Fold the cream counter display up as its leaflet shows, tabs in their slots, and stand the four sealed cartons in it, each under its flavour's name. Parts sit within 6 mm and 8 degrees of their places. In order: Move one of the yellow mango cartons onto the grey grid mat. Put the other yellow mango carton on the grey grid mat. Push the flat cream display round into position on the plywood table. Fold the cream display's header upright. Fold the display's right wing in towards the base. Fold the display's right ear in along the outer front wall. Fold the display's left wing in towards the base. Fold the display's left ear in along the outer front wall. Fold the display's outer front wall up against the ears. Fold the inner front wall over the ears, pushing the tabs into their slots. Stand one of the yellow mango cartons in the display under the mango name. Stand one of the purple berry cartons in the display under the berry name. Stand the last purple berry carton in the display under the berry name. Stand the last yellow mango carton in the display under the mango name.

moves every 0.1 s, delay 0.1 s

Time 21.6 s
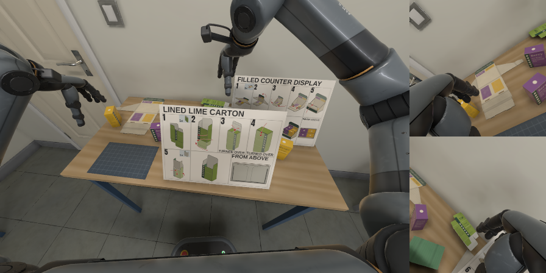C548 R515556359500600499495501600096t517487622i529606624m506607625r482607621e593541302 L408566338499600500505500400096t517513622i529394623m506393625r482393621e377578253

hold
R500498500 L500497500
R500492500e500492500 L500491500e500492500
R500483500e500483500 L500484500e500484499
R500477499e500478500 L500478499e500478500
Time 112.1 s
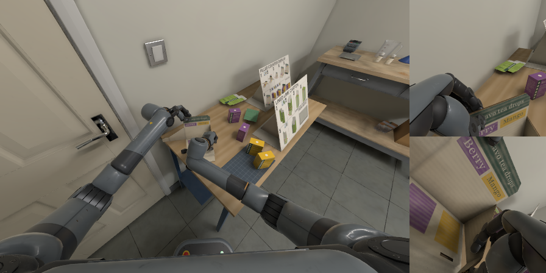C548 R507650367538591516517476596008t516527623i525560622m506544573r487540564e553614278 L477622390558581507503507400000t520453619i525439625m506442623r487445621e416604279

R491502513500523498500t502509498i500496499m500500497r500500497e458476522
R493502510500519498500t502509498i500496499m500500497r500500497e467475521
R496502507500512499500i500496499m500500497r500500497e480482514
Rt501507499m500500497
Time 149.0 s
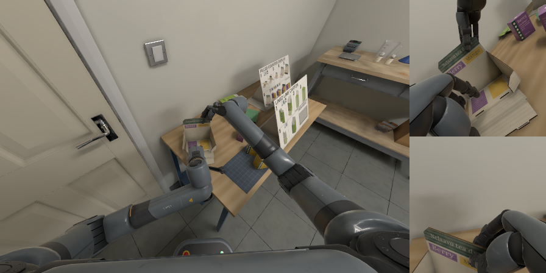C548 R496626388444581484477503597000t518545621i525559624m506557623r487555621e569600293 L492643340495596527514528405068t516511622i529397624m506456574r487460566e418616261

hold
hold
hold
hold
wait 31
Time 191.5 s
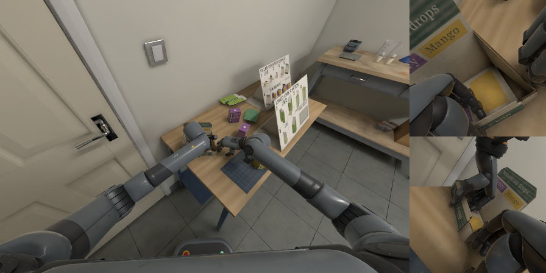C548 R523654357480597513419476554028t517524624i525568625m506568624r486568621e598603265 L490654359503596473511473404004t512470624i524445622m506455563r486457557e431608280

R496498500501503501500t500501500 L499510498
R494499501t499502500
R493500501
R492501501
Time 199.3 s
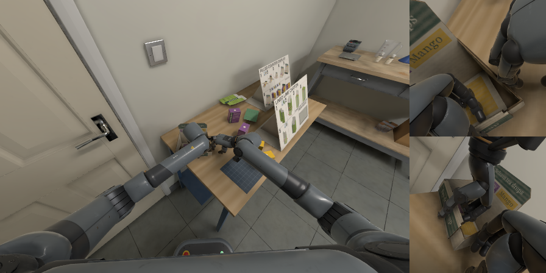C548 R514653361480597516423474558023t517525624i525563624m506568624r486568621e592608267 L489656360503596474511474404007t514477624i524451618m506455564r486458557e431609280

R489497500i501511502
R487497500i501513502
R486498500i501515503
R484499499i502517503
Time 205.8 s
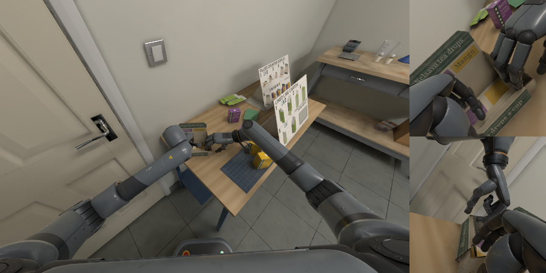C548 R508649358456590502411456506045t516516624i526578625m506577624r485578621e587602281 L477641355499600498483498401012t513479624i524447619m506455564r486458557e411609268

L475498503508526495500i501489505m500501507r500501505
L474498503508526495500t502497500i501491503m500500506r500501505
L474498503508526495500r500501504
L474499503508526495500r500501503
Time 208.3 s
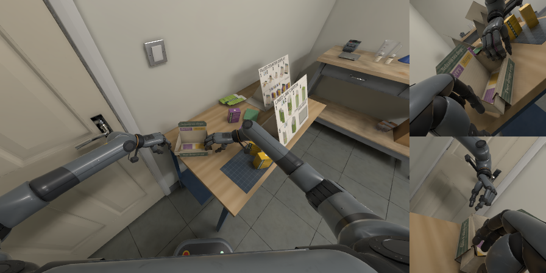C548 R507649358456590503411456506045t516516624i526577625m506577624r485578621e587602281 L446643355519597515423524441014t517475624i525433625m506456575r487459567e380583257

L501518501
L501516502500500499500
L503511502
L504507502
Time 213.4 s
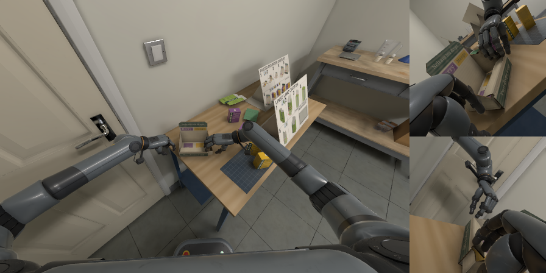C548 R507648355457590502410457506044t516516624i526577624m506577624r485578621e589602279 L451645356521596515421526444014t517475624i525432625m506456575r487459567e382585259

Ri499489499 L514491499497512505500i500498500
L517497499497514506500t500504500i500496500
L518501498496514506500t500501500i500499500
L517504499497510504500t500504500i500496500
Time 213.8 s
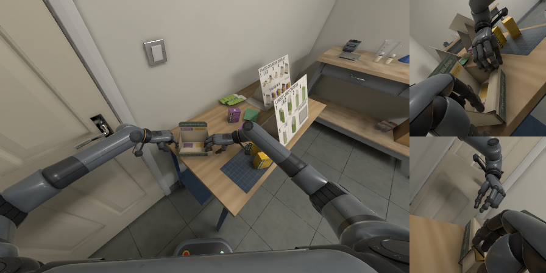C548 R507648356457590502410457506045t516516624i526577625m506577624r485578621e589602279 L456639355517598509412519456018t517478624i526429625m506456575r487459567e383583265

L516507500499505502500
L512507501499502501500
L508506501499501500500
L504504502
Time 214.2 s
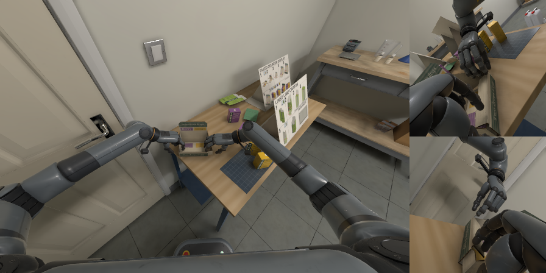C548 R507648356457590502410457506045t516516624i526577625m506577624r485578621e589602279 L462641354513599505407514465023t517481624i526426625m506456575r487459567e387584271

hold
hold
L500501501
L500502501
L498507502
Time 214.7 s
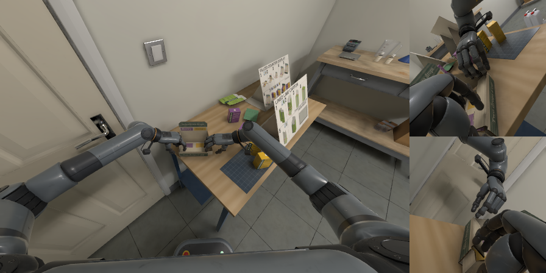C548 R507648356457590502410457506045t516516624i526577625m506577624r485578621e589602279 L464642354513599505407514465024t517481624i526426625m506456575r487459567e388585271

L497512503
L498514502
L500513501
L499515501
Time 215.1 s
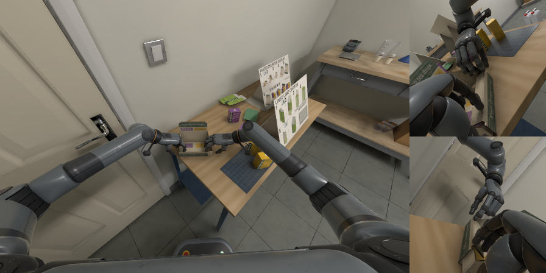C548 R508648356457590503410457506045t516516624i526577625m506577624r485578621e589602279 L463645354514599505407515465023t517481624i526426625m506456575r487459567e389586271

hold
L498515502499500502500
R501513501 L498514502
R501514500
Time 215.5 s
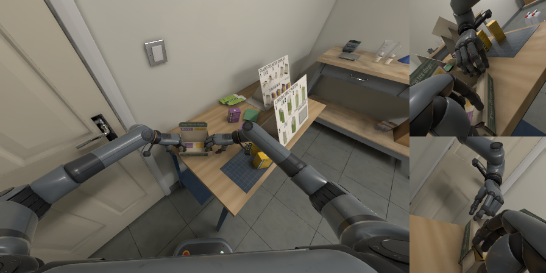C548 R507648356457590503410457506045t516516624i526577625m506577624r485578621e589602280 L463645355516599506407517466023t517481624i526427624m506456575r487459567e389587271

L498513501
Ri499489498
Li500498501
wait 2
R502510500i499489499 L499512501
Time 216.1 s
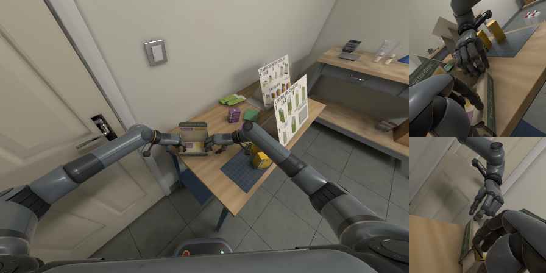C548 R507648356457590503410457506045t516516624i526577624m506577624r485578621e589602280 L463645355516599506407517466024t516482624i526426625m506456575r487459567e389587271

R502506500
R502500501
R503494501
R508489502500501497500i499493499
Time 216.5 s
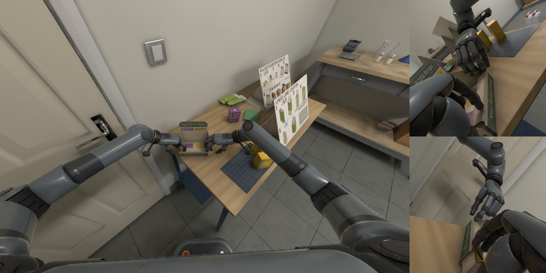C548 R508647355458591502409458506041t516516624i526571624m506577624r485578621e590602279 L463645355516599506408517466024t516482624i526426625m506456575r487459567e389586270

R513486503500504497500t500502500i500502501m500498500r500498500 Li500499501
R517490503499509495500i501507501
R517494502498515494500t500503500i500504501m500498500r500497500
R513498501497519494500t501503500i500501500r500496500 Li500499501
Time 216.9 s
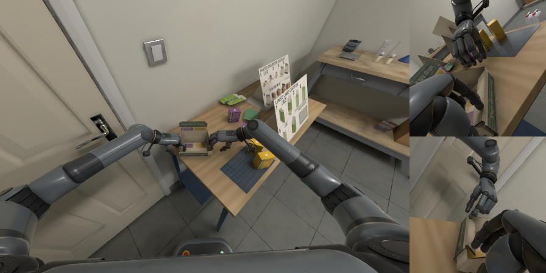C548 R514642356465593505408464515040t516517624i526571624m506576624r485576621e595599277 L463645355515599506408517466024t516482624i526426625m506456575r487459567e389586270

R509500501497520494500t501511498i499492499m500498499r501494500
R508501501498521494500t500505500i500497500m500495500r500496500
R507500501498520494500t500504500i500498500r500496500 Li500498501
R505500502499516496500m500496501
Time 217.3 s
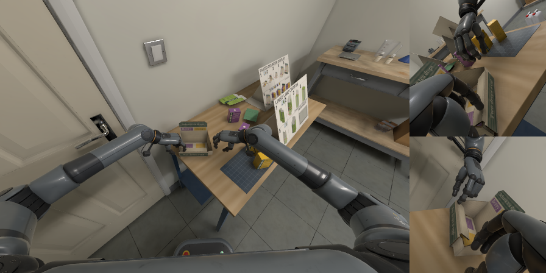C548 R519642356476596511414474544028t517525623i525567624m506572624r485570621e601597270 L463645355516599506408517466024t516482624i526426625m506456575r487459567e389586270

R503501502499511497500t500501500i500499500m500501500
Rt501510498i500494499m500498499
Rt500502500i500499500m500499500
R500502502500500500500t500508498i500497499m500496499
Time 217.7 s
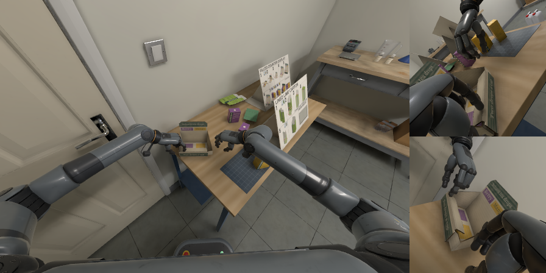C548 R520641356481597512420477555022t517529623i525565624m506570624r485569621e602599267 L463645355516599506408517466024t516482624i526426625m506456575r487459567e389586270

Rt499497501i500503501m500501501
R500501501t499496501i500503501m500499500
Rt500490502i501509502m500496498r500499499
Rt500481503i502519503m500484487r501488493
Rt500470501i503529501m500476468r502475476
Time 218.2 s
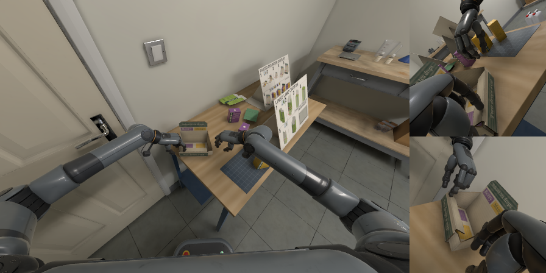C548 R520641356481597513420477555025t517526624i525569625m506568624r486568621e602599266 L463645355516599506408517466024t516482624i526426625m506456575r487459567e389586270

Rt500469498i502527498m500481458r502473457
Rt500476496i502520496m500493469r501484459
Rm500498486
Rm500499494r500501488
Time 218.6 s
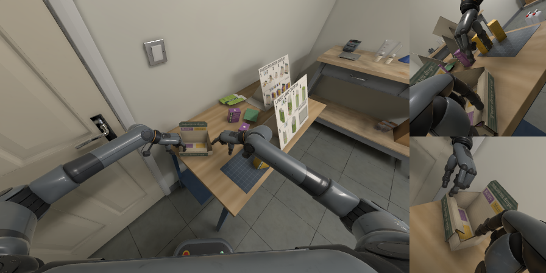C548 R520641356481597513420477555063t517493624i528600625m506544582r487539580e602599266 L463645355516599506408517466024t516482624i526426625m506456575r487459567e389586270

Rm500499496r500501494
hold
L500512498i500498500
L500512497
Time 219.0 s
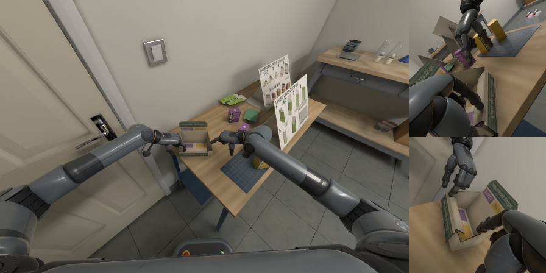C548 R520641356481597513420477555071t516487622i529605624m506543576r487540567e602599266 L463645355516599506408517466024t516482624i526426625m506456575r487459567e389586270

L500511496
L500511495
Li500499501
hold
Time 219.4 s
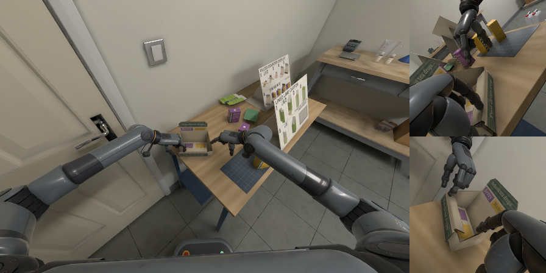C548 R520642356481597513420477555071t516487622i529605624m506543575r487540567e602599266 L463645354515599506408517466024t516482624i526425625m506456575r487459567e388586270

hold
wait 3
Rt501504502i500498501
R501502501t501501501i500499501
Rt500504501i499496501
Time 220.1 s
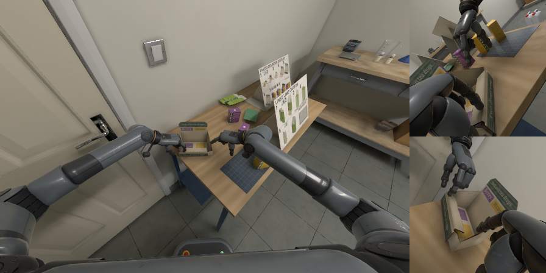C548 R520641356481597513420477555070t517487622i529605624m506543575r487540567e602599266 L463645354515599506408517466024t516482624i526426625m506456575r487459567e388586270

R502503500
R503504500500500501500
R503504499t500504501i500501500
R503504499t500510502i500497501m500500498r500500499
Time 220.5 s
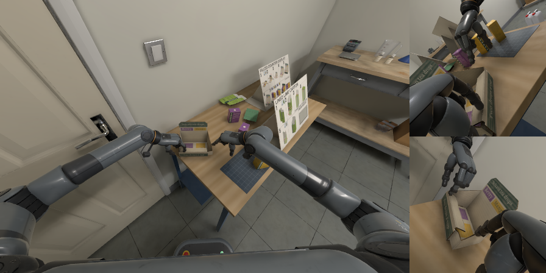C548 R521642355480597513420477555062t517491623i528597626m506543575r487540567e602599266 L463645354515599506408517466024t516482624i526426625m506456575r487459567e388586270

R503503499501500500500t500504501i500502499m500500499
R503503500501500501500t500504500i500499499
R503504499
R503504499t500502499i500496499 Li500499501
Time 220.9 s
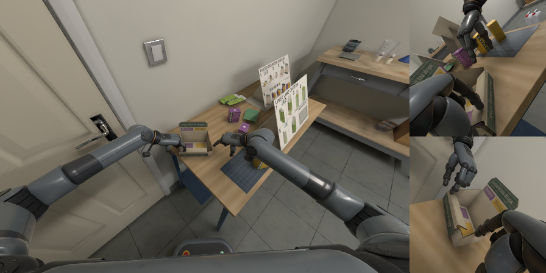C548 R522643354479597514420475555056t517497624i528597626m506543574r487540566e603599264 L463645354515599506408517466024t516482624i526426625m506456575r487459567e388586270

R503504500500501500500t500503500r500500501
R502504500t500504500i500494500
R500505501500500501500t500505500i500495500
R499507502i500495500
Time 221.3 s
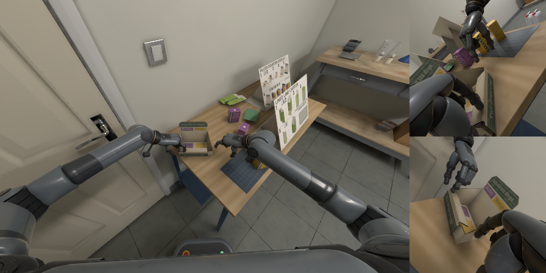C548 R523645353479597514421475556050t517501624i528592625m506543574r487540567e604599262 L463645354515599506408517466024t516482624i526426625m506456575r487459567e388586270

R498508503500500500500t500504500i500496500 L499512499
R497508504t500504500i500495500
R497508504i500495500
R497508504t500506500i500495500 L500512498
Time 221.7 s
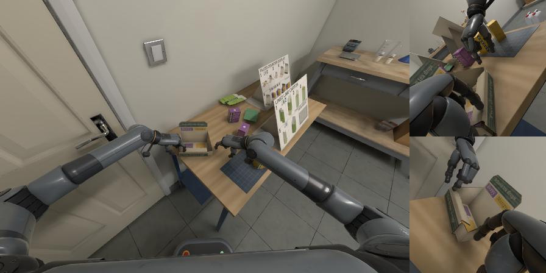C548 R522647354479597514421474556042t517506624i527586625m506543574r487540567e602600263 L463645354515599506408517466024t516482624i526426625m506456575r487459567e388586270

R498508504t500509500i500495500
R497508503t500509500i500495500
R496508503t500508500i500495500
R496507503t500507500i500495500
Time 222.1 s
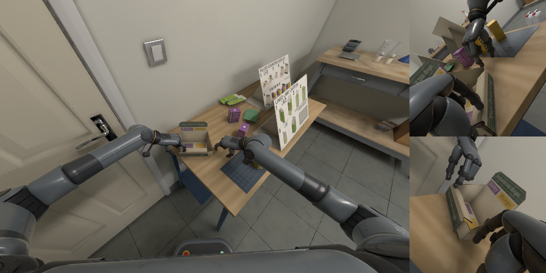C548 R521650355479597515421474555031t517514624i527580625m506543574r487540567e601602263 L463645354515599506408517466024t516482624i526426625m506456575r487459567e388586270

R494504504t500502500i500495500
R492502504t500502500i500495500
R493501503t500503500i500495500
R496500502t500504500i500495500
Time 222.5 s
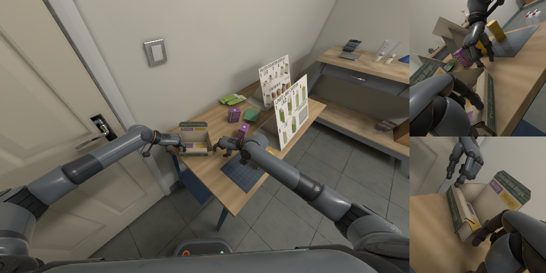C548 R518652356479597515421474555022t517519624i526574625m506543574r487540567e599603265 L463645354515599506408517466024t516482624i526426625m506456575r487459567e388586270

R498500502t500509498i499491498m500500499r500500498
Rt501521495i498480494m500500497r500500497 Li500499500
Rt499500500i500501500m500500501r500501500
Rr500500501
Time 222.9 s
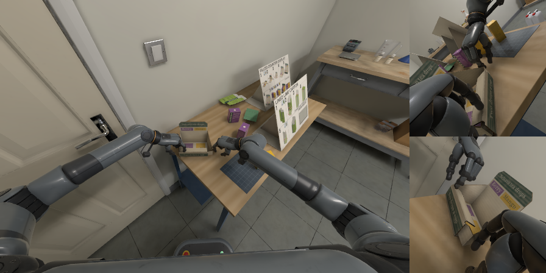C548 R517652356479597514421474556006t517530622i525562623m506543573r487540565e598603265 L463645354515599506408517466024t516482624i526426625m506456575r487459567e388586270

Rt499489502 Li500500501
Li500500501
R500501501
hold
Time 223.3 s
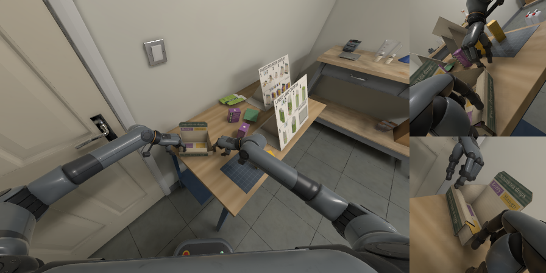C548 R517651356479597515421474555015t516524623i526569625m506543575r487540566e598603265 L463645354515599506408517466024t516482624i526426625m506456575r487459567e388586270

R500501501
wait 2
R498501501
R496501501
R494501502
